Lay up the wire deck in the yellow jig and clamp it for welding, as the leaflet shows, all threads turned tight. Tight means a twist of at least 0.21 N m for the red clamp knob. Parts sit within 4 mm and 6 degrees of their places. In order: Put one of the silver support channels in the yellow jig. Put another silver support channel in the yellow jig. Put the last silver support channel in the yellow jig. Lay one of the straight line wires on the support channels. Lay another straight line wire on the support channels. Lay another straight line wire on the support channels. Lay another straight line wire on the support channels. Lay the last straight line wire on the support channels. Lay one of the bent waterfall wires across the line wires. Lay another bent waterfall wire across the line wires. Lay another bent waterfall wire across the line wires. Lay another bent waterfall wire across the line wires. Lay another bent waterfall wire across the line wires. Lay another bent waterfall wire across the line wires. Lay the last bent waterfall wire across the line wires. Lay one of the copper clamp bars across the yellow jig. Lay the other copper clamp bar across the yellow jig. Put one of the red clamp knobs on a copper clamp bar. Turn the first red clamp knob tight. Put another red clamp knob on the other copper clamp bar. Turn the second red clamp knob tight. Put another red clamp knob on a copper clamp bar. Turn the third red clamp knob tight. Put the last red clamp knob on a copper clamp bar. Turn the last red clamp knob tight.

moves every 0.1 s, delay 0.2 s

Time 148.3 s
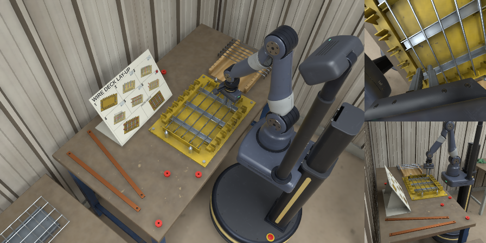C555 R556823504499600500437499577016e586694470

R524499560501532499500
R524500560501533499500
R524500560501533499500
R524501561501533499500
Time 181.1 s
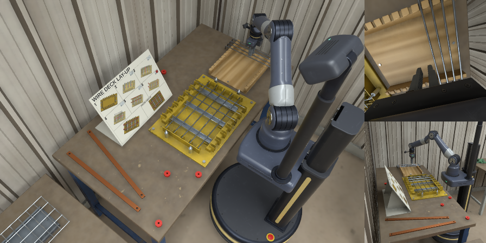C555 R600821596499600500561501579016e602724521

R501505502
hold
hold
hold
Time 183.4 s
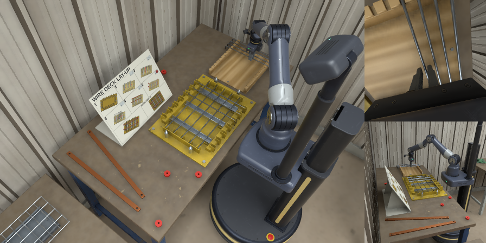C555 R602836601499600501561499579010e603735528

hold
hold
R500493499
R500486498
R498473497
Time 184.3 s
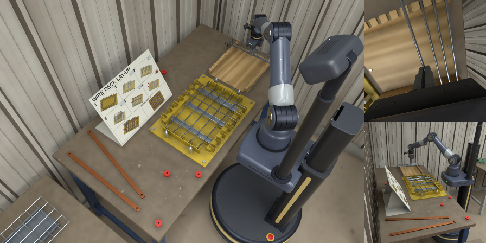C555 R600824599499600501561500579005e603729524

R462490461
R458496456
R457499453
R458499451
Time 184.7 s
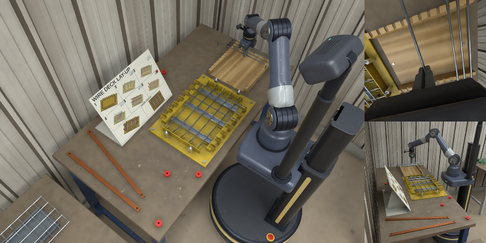C555 R586817585500600501561499579005e597717514

R459499450
R461499448
R464499448
R465499446
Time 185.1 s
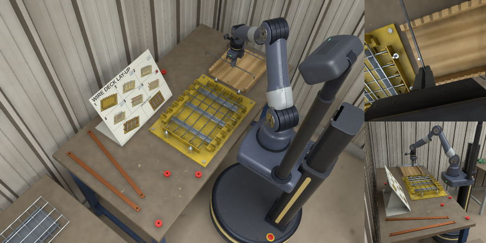C555 R567817564500600501561499579005e589708502

R467499445
R469499444
R471499443
R473500444
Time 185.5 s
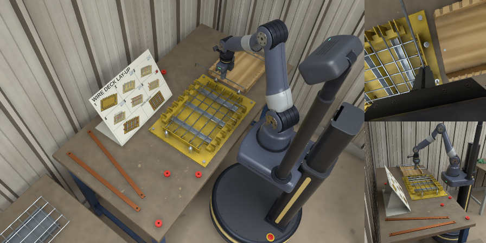C555 R551817540499600501561499579005e583702489

R474500442
R476499442
R479500444
R483505452
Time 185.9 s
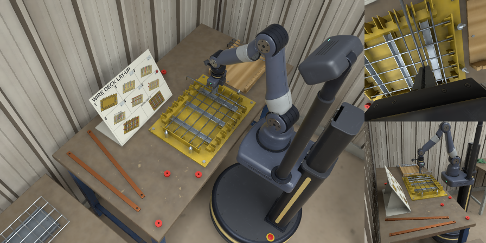C555 R538818515499600501561499579005e579697476

R487510463
R492515479
R497516493
R500510499
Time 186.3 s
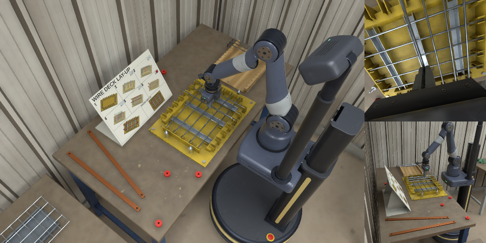C555 R531821496499600501561500579005e576696468

R500502500
hold
hold
hold
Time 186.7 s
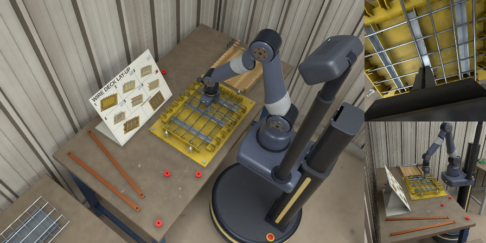C555 R530824495499600500561500579005e573698469

hold
R501500501
R502500501
hold
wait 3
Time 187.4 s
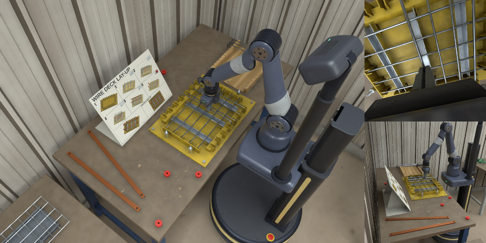C555 R530825495499600500561500579005e573698469

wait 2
R500503501
R500507501
R500509501
R500510500
R501511500
R501511500
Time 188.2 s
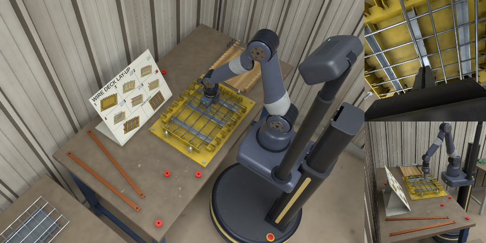C555 R530827496499600500561500579005e570699471

R501511500
R501511500
R500510500
R501509500
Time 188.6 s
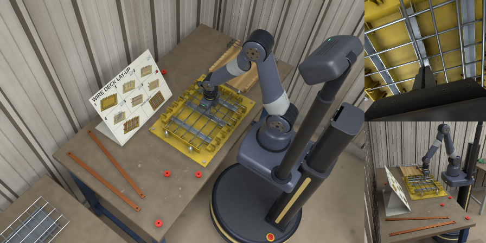C555 R530832496499600500561500579005e567702473

R501506500
hold
hold
R501500500500500500511
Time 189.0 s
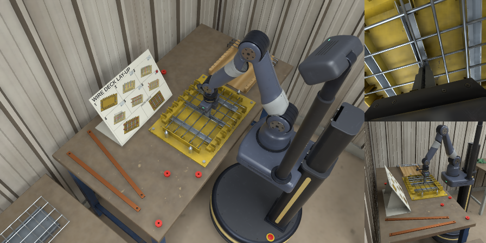C555 R530837496499600500561500579005e564704475

hold
hold
hold
R500498500
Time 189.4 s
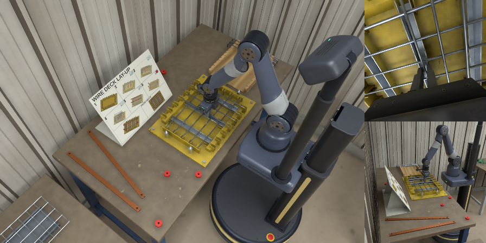C555 R530837496499600500561500579016e564704475

R500494500
R501488501
R503480503
R506475507
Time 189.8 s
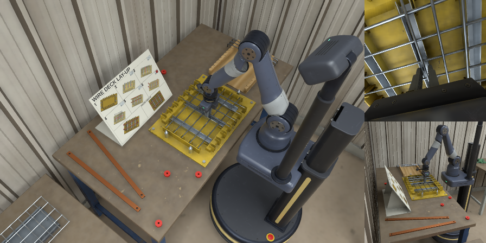C555 R530836496499600500561500579016e564703474

R514476520
R523479534
R530485544
R534491551
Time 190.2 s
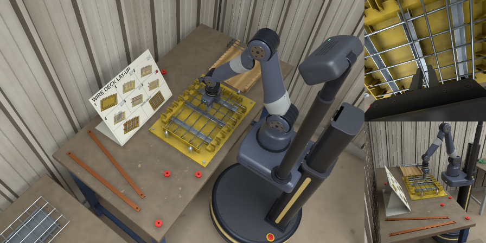C555 R533826500499600500561500579016e573699472

R535496553
R536498553
R537499554
R536500554
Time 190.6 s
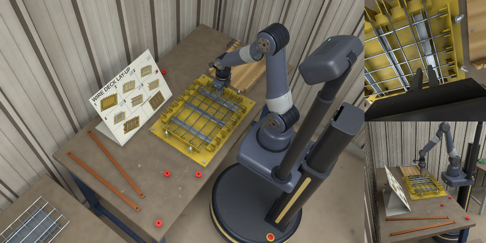C555 R548821521498600500561501579016e581698479

R536501554
R537501555
R537500555
R537500555
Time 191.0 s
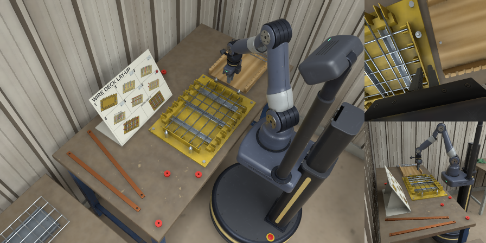C555 R564821544499600500561501579016e587702491

R536500554
R536501554
R535501553
R536500554
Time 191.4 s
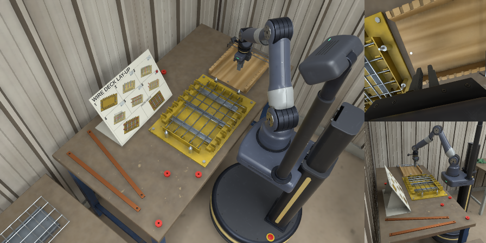C555 R581821568499600500561501579016e594709504

R535500553
R533501550
R527502541
R521503530
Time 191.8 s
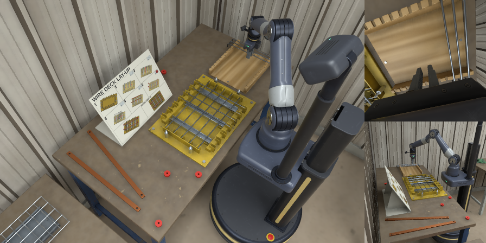C555 R597821591499600500561500579016e601721518

R512505518
R505508508
R501505502
hold
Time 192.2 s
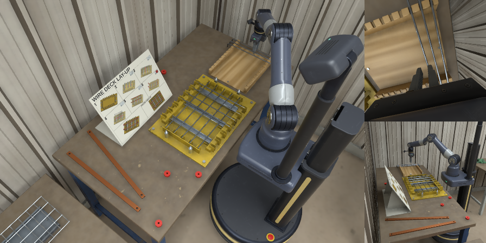C555 R607822605499600500561500579016e606733527

hold
hold
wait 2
R499499498
hold
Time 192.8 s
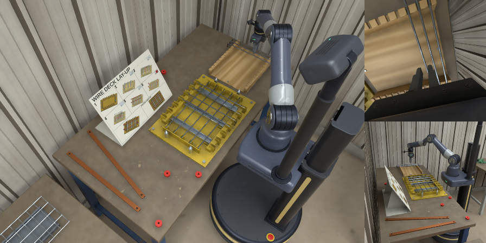C555 R607824606499600501561500579016e606734528

hold
hold
R500503499
R500508499
R499515499
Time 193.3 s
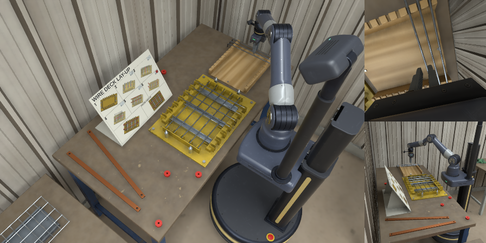C555 R607824606499600501561500579016e606734527

R499519499
R500518499
R500516498
R500512499
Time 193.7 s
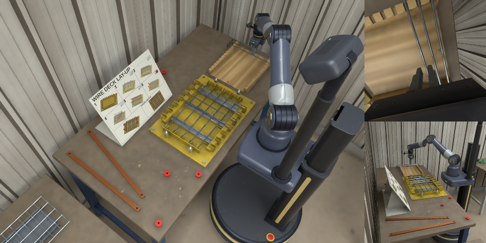C555 R606830606499600501561500579016e606736529

R500509499500500500484
R500504499
hold
hold
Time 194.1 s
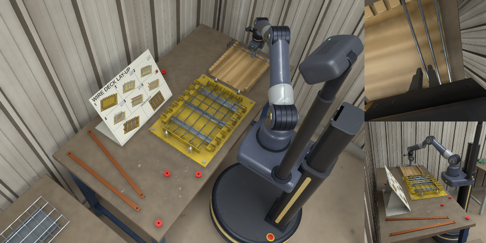C555 R606836606499600501561500579015e606739530

hold
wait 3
R500493499
R499485498
R497472496
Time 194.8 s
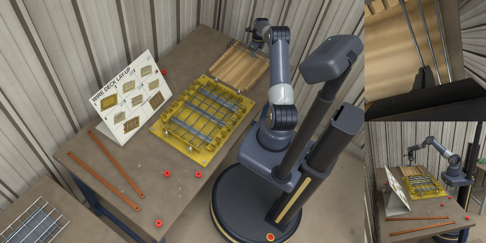C555 R607836606500600501561500579005e606739531

R494464493
R486463485
R477469475
R467480465
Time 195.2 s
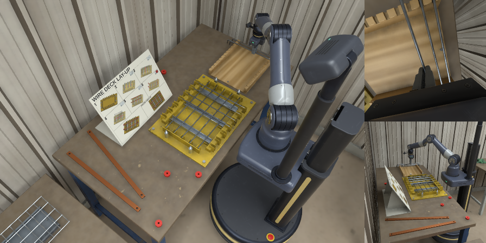C555 R605826604499600501561500579005e605733527

R459491458
R456497453
R457499451
R458499451
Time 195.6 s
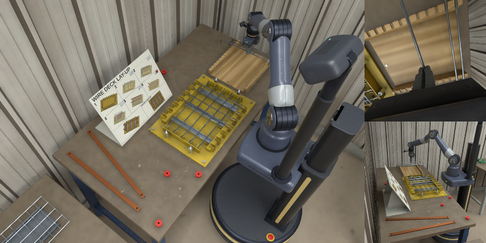C555 R591817591500600501561499579005e598719516

R459499450
R460499448
R461499447
R463499447
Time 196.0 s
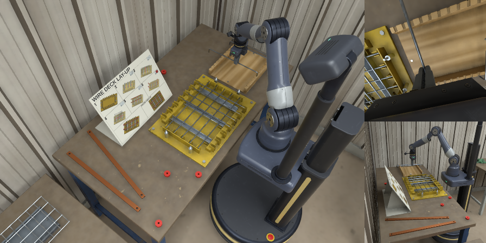C555 R572817570500600501561499579005e590709504

R465499447
R466499444
R468499445
R469499444
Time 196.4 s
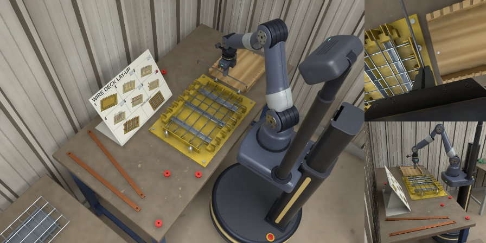C555 R554818546500600501561499579005e583703491

R469499442
R471499442
R472499441
R474500442
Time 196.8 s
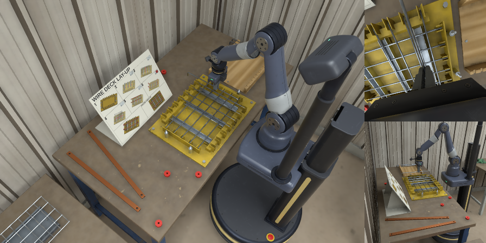C555 R540818522499600501561500579005e579698478

R476501444
R480505451
R485510461
R491514478
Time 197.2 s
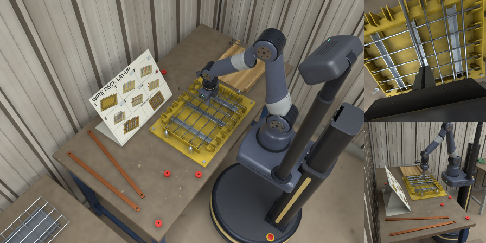C555 R527818497499600501561500579005e575696467

R496515492
R499510499
R500503500500500500500
hold
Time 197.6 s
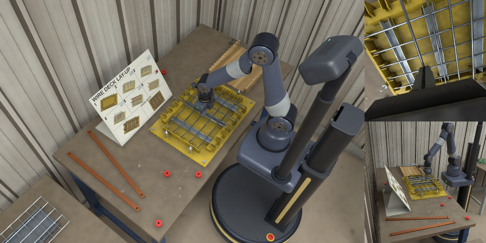C555 R523824485499600500561500579005e570698465

hold
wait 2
R501499501
R502500502
hold
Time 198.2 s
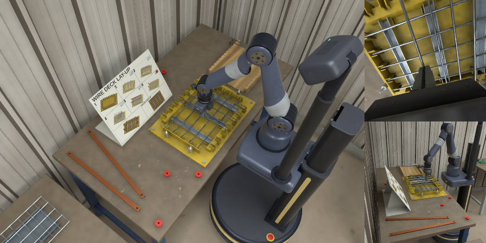C555 R522825485499600500561500579005e569699465

hold
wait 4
R500502500
R500506501
R500509501
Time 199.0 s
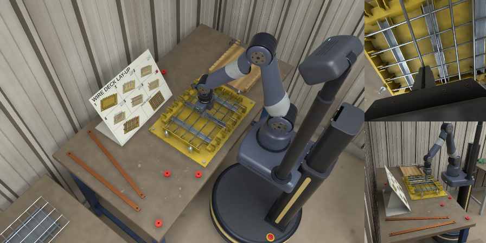C555 R523825486499600500561500579005e569699465

R501511500
R501511500
R501511500
R501511500
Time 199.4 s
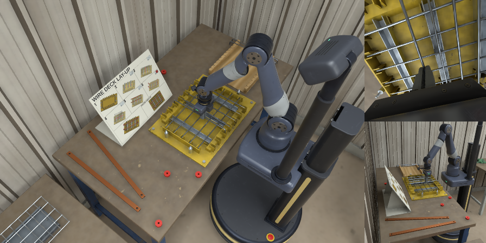C555 R523829486499600500561500579005e566700467

R501511500
R501510500
R501509500
R501506500
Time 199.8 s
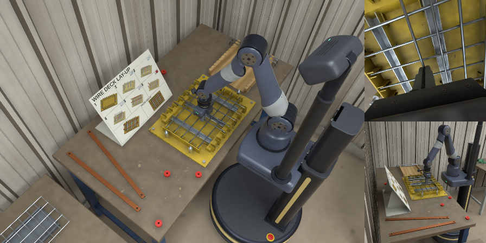C555 R523835486499600500561500579005e562703468

hold
hold
R500500500500500500511
hold
hold
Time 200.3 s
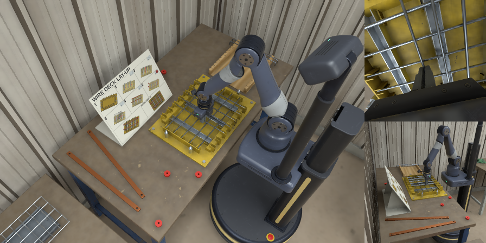C555 R523837486499600500561500579005e560704469

hold
R501496501
R501490501
R502483502
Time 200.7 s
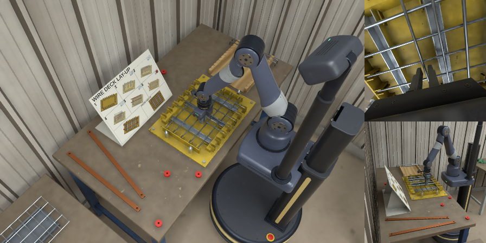C555 R522837486499600500561500579016e559704469

R504477504
R511475514
R521477529
R529481543
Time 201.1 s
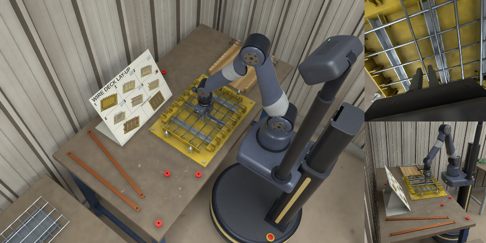C555 R523830487499600500561500579016e565701467

R534488551
R537494554
R538497555
R538499555
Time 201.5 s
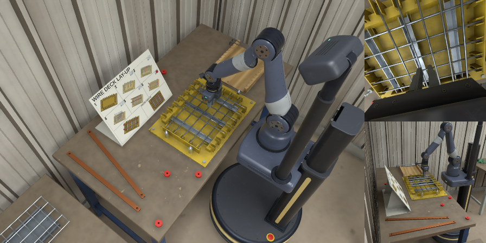C555 R535822503499600500561501579016e576697472

R537500555
R538501555
R538501555
R537501555
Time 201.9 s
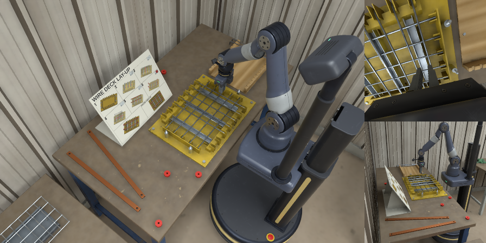C555 R552821527499600500561501579016e583699482

R538500556
R538500556
R538500556
R537501556
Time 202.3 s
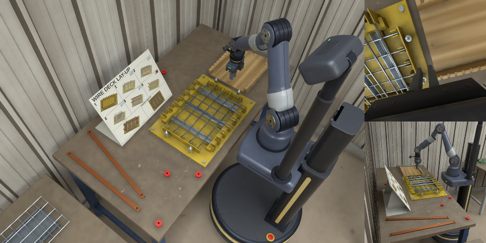C555 R568821551499600500561500579016e589703495

R538501556
R537500554
R537500555
R536501554
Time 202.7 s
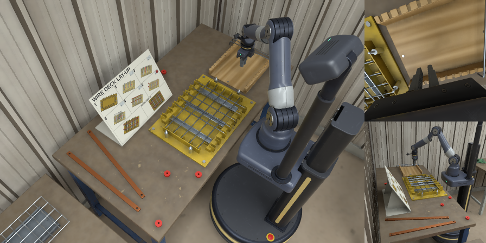C555 R585821575499600500561500579016e596712508

R536501554
R532501547
R526502537
R518504526
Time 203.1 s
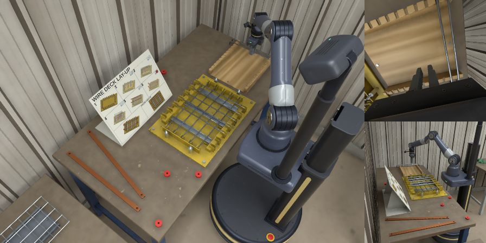C555 R602821599499600500561500579016e604727523

R509507514
R503507505
hold
hold
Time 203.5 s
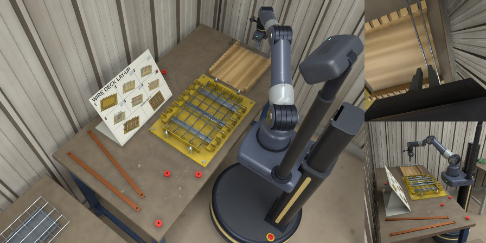C555 R611823611500600500561500579016e608739530

hold
hold
hold
R499499498
hold
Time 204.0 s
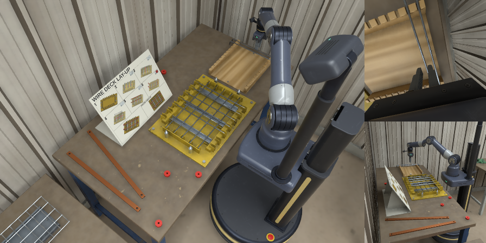C555 R611824611500600501561499579016e608740531

hold
hold
R500503499
R500508499
R499514499
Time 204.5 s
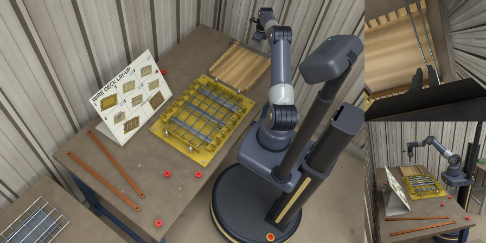C555 R611824611500600501561499579016e608739530

R499518499
R499519499
R500516499
R500512499
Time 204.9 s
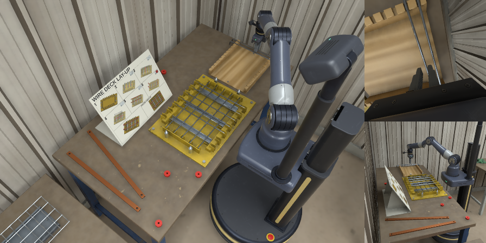C555 R611830611500600501561499579016e608742532

R500509499500500500484
R500504499
hold
hold
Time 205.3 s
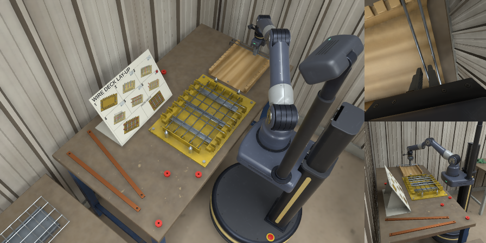C555 R610836611500600501561500579016e608745533

hold
hold
hold
hold
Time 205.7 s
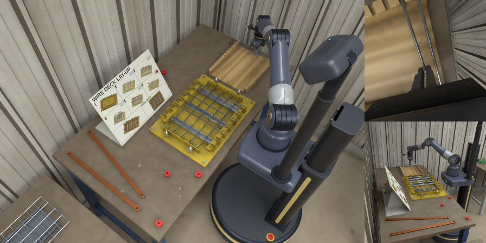C555 R611836611500600501561499579006e608745533

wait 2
R500493499
R499484498
R497472496
R493463492
